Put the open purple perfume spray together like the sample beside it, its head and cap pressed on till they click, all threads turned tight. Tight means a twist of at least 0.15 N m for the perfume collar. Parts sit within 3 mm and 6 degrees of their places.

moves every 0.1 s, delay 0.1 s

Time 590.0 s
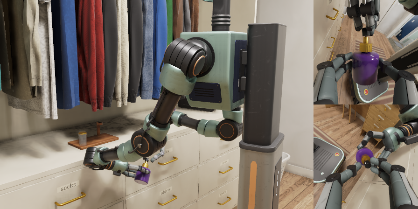C511 R491628587465568436408463511017t500483646i512517647m488517646e580593581 L484641574583543536554455429053t500534645i512464647m488464646e495583508

R499501496501498497500t500505500i500494500m500495500
Rt500505500i500495500m500498500
Rt500507497i500494498m500494498
Rt500515492i500489494m500488495
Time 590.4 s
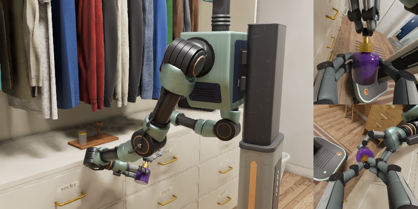C511 R491628586468569436407465509007t500488645i512510647m488515647e578593581 L484641574583543536554455429053t500534645i512464647m488464646e495583508

Rt500510494i500493496m500490496
Rt500506497i500498499m500492497
R500501498501500500500t500508496i500499500m500488495
R501500498504502501500t500513493i500496498m500484493
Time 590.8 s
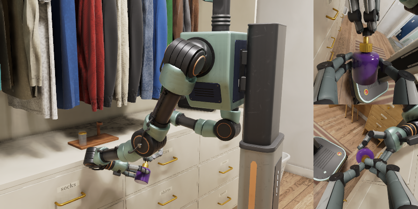C511 R491628586468570436407465509003t500490644i512505644m488514646e578593580 L484641574583543536554455429053t500534645i512464647m488464646e495583508

R501500497506504502500t500514493
R502500497505503502500t500515493i500495498m500483493
R501500498t500515493m500482493
hold
